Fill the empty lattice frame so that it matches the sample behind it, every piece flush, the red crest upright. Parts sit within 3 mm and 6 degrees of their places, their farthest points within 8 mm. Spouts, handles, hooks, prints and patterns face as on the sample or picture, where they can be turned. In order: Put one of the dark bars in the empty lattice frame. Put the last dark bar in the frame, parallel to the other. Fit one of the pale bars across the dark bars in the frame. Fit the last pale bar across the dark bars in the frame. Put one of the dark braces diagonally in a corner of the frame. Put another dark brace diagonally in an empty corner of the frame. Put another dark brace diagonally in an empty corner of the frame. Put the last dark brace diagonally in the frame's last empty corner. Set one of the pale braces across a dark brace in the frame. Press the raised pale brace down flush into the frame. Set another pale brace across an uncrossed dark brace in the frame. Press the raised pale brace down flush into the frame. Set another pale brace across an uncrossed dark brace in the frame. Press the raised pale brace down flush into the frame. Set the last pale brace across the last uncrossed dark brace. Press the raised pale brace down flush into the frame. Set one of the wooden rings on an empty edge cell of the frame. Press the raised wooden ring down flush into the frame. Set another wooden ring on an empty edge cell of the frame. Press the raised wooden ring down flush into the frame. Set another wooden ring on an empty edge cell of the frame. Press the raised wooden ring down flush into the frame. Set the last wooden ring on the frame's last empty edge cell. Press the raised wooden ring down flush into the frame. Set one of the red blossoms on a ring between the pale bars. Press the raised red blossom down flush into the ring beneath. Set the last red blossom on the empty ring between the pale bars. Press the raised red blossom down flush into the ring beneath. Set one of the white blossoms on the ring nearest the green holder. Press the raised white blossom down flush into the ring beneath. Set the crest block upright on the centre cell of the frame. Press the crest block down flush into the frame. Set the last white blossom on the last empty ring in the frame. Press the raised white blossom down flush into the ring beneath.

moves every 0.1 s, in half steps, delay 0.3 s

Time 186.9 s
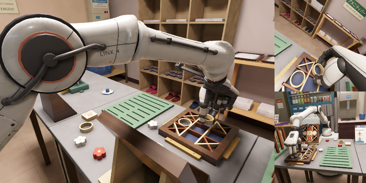C524 R571593395494600500571504570047t521533676i534601678m509601678r486561579l469560572e470514312

R496500499500500490500
R492502500500500490500
R491502498500500492500
hold
R498500499
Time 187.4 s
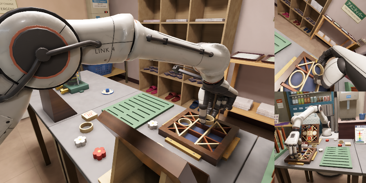C524 R572594395499600500571500570047t521532676i534600678m509601678r486561579l469560572e468513311

hold
hold
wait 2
R500498498t500507499i500496500m500496499
R500496498t500502500i500499500m500499500
Rt500499500i500501500m500501500
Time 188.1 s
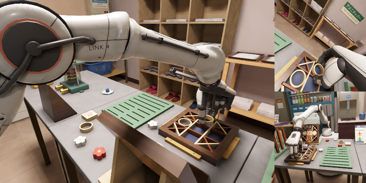C524 R571595395502600500571499570047t521532676i534600678m509601678r486561579l469560572e466511311

R500492498t500499500i500501500m500501500
R500486498t500498500i500502500m500502500
R500478500t500498500i500503500m500502500
R498476500t500497500m500503500
R498476500t500503500i500497500m500497500r500496515l501496512
R500484498t500510500i500490500m500490500
R500490498502500500500t500512500i500488500m500488500r500498511
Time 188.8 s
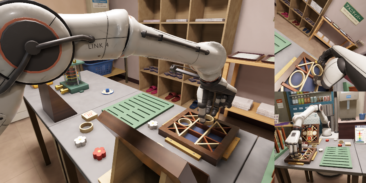C524 R571591395502600500571499570054t521529676i534604678m509604678r486561579l469560572e466510310

Rt500511500i500488500m500488500
R500494500t500508500i500495500m500495500
Rt500502500i500496500m500496500
Rt500503500
R500500498502500501500t501503499i499496499m500496499r500500499
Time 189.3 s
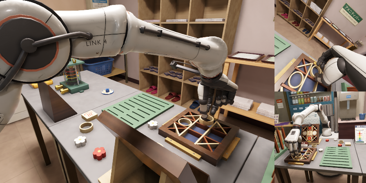C524 R571589395502600501571498570027t521542676i534590678m509590678r486557594l469556584e465510310

Rt500501500i500499500m500499500r500499500
R501502498t500500501r500500501
R500502500r500500501
R498506500
R498510500t500501500
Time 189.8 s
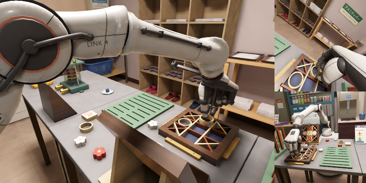C524 R572589395501600502571498570020t521545676i534587678m509587678r486557593l470556584e466510310

R498516499
R500518498t500500499
R500520498
R500522498
R498522499
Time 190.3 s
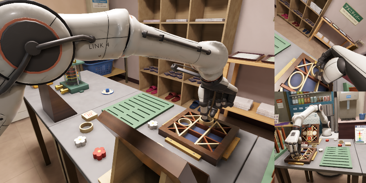C524 R572592395501600502571498570020t521546677i534587678m509587678r486557594l470556584e466511310

R498520499
Ri499500500
hold
hold
Rt500500501
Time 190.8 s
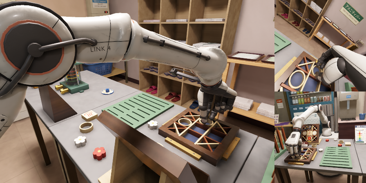C524 R572595395501600502571498570020t521545676i533587678m509587678r486557594l470556584e467511311

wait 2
Rt501499501i501500500
hold
Rt501498501
R500506498
R500498498
R498490499t500498500
R495478497t500496500i500502500m500502500
R483468490501508498500t500492499i500507500m500507500
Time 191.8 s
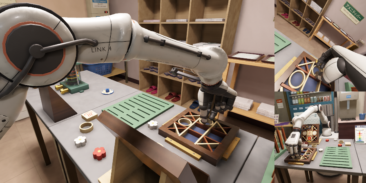C524 R572595395501600501571498570020t522546677i534587678m509587678r486557594l470556584e467512311

R468466479502518500500t500488500i500513500m500513500
R449478469500526500500t500485500i500516500m500516500
R439490460498532500500
R434498457498536500500
R431498455498538500500
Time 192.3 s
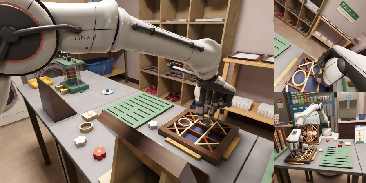C524 R567589392502600503577497563041t522535677i534597678m509598678r486557594l470556584e462507308

R432500457498536500500
R432500457497536503500
R434500457497536503500
R434498457497536503500
R434498457497536503500
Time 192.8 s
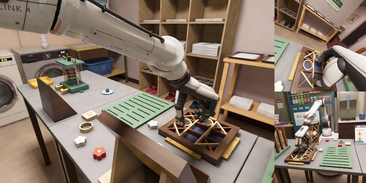C524 R548589380502600503595497531058t521527677i534606678m509606678r486557594l470556584e442494299

R432498457497536503500
R432500457497536503500
R434500457497536503500
R440502459497534503500
R448504465497528503500
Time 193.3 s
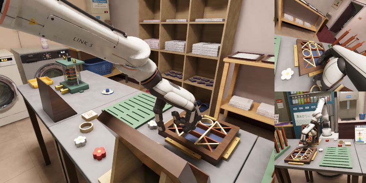C524 R530589368502600502600498498058t521527677i534606678m509606678r486557594l470556584e429489292

R461514475497522503500
R473524482499516502500
R487528491
R495524495
R500514498
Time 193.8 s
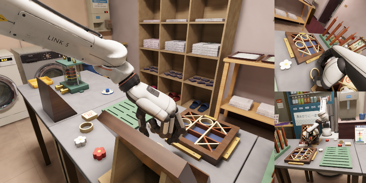C524 R517592360502600502596498474058t521527677i534606678m509606678r486557594l470556584e424488288

hold
hold
hold
hold
hold
hold
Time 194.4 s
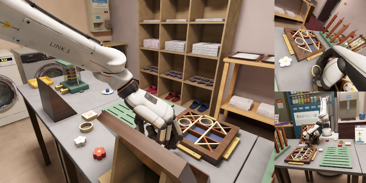C524 R517595360501600501596499473058t521527677i534606678m509606678r486557594l470556584e425488289

R500506498
R500514498
R500518498
R500516500t500505500i500497500m500497500
R500516500t500508500i500495500m500495500
R500514498i500495500m500495500
Rt500501500i500495500m500495500
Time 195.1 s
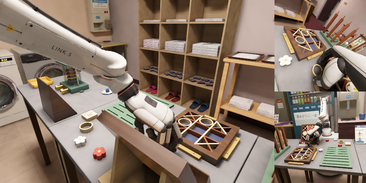C524 R517599360501600501596499473056t521528677i534605678m509605678r486557594l470556584e426489291

Rt500503499i499499499m500499499
Rt500507498i499498499m500498499r500500497l501500498
R500500500t501512498i499497500m500497499r500500496l501501496
Ri500495500m500495499r500500496
Rr500500496l501501496
Rr500500496l501501497
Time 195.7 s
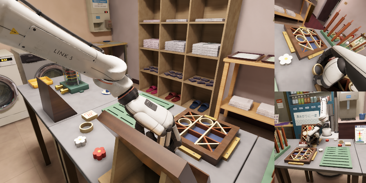C524 R517601360501600501596499473048t521532677i534602678m509602678r486557593l470556584e426489291

Rr500500496l500501497
R500498498r500501496l500501497
R500490498
R500476498r500501496l500501497
R502452500
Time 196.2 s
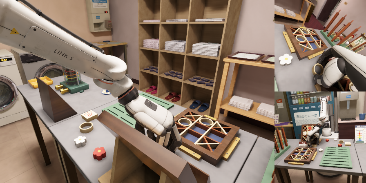C524 R517601360502600501596499473047t521533677i534601678m509602678r486557587l470557578e426489291

R509436502500498500500r499501497l500501497
R539442509500486502500
R572458517501474504500r499502498
R592482521501468504500
R598494521503464503500
